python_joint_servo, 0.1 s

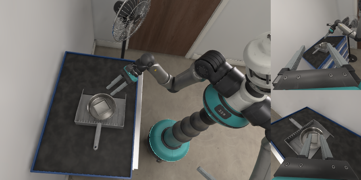R joints -1 10 53 134 -139 91 -22, 351 -416 146, 82 -11 -56, -14 -99 0, 28. L joints 27 32 1 110 -66 79 -62, 387 78 317, 10 -99 -7, -95 -7 -31, 80. Torso joints 385. Camera 603 -122 958, -38 -24 -89, -74 65 14
right.servo_j([-0.022, 0.170, 0.926, 2.340, -2.426, 1.581, -0.389])
right.gripper.move(0.028)
left.servo_j([0.480, 0.562, 0.018, 1.916, -1.151, 1.387, -1.078])
left.gripper.move(0.080)
torso.move(0.385)

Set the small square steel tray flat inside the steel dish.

finish()
